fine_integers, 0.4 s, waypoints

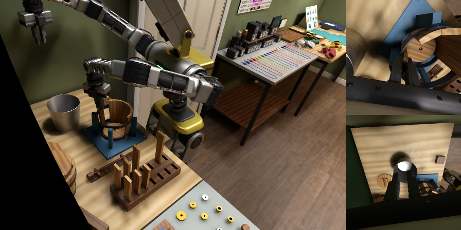R 482 -381 392, 0 0 -100, -96 -28 0, 16. L 339 -141 150, -6 9 -99, -52 85 11, 9. Base. Camera 706 707 864, -55 -55 -62, -78 61 14
48166,-38101,39167,-25116,18850,14,1633,33926,-14094,15039,8371,-29906,-1614,860,0,0,0

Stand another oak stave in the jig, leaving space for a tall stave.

48173,-38105,39161,-25229,18732,46,1633,33934,-14100,15029,8234,-29966,-1567,2160,62,-1,-1
